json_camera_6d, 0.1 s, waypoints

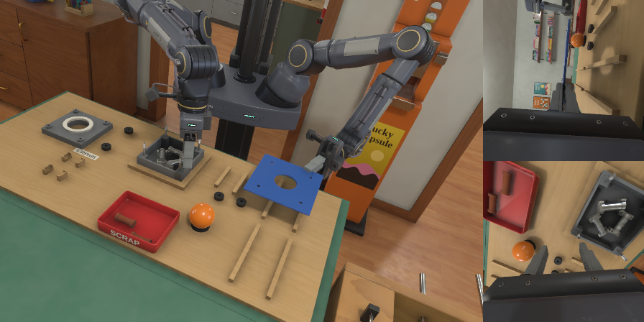R -128 -12 860, -15 86 49, -14 -51 85, 56. L 172 23 934, -65 35 -67, -18 79 59, 4. Base. Camera 634, 18 -79 -59
{"right": {"position": [-0.128, -0.012, 0.860], "rotation": [-0.977, -0.060, -0.203, -0.145, -0.510, 0.848], "gripper": 0.056}, "left": {"position": [0.172, 0.023, 0.934], "rotation": [-0.736, -0.507, 0.448, -0.183, 0.786, 0.590], "gripper": 0.004}, "base": [0.000, 0.000, 0.000]}

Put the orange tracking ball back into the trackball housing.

{"right": {"position": [-0.085, 0.054, 0.788], "rotation": [-0.831, -0.275, 0.484, 0.543, -0.211, 0.813], "gripper": 0.074}, "left": {"position": [0.172, 0.023, 0.934], "rotation": [-0.735, -0.507, 0.451, -0.179, 0.786, 0.592], "gripper": 0.000}, "base": [0.000, 0.001, 0.000]}
